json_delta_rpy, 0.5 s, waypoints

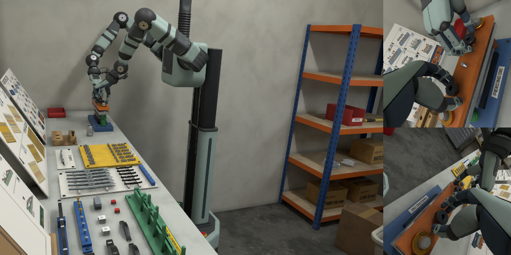R 463 -109 141, 0 0 -100, -8 100 0, 33, tips 13 16 104, 21 62 105, 5 62 105, -8 34 50. L 464 -5 139, 0 0 -100, -86 50 0, 33, tips 12 -16 104, 20 -61 105, 5 -62 105, -8 -36 48. Base. Camera 734 1626 470, -41 -87 -26, -91 41 8

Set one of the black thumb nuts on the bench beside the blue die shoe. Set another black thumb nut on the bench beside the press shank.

{"right": {"position": {"x": 0.8, "y": -0.9, "z": 0.5}, "rotation": {"roll": 0.3, "pitch": -0.3, "yaw": -59.8}, "thumb": {"thumb_x": 0.0, "thumb_y": 1.0, "thumb_z": 0.0}, "index": {"index_x": 0.2, "index_y": -0.1, "index_z": 0.0}, "middle": {"middle_x": 0.0, "middle_y": 0.3, "middle_z": 0.0}, "ring": {"ring_x": 0.0, "ring_y": -1.0, "ring_z": 5.0}}, "left": {"position": {"x": 0.6, "y": -0.5, "z": 1.6}, "rotation": {"roll": 0.4, "pitch": 0.0, "yaw": -60.6}, "thumb": {"thumb_x": 1.0, "thumb_y": -1.0, "thumb_z": 0.0}, "index": {"index_x": 0.0, "index_y": -0.6, "index_z": 0.0}, "middle": {"middle_x": 0.0, "middle_y": -0.7, "middle_z": -0.1}, "ring": {"ring_x": 0.0, "ring_y": 1.8, "ring_z": 7.8}}, "base": {"forward": -0.1, "left": 0.0, "turn_left": 0.0}}
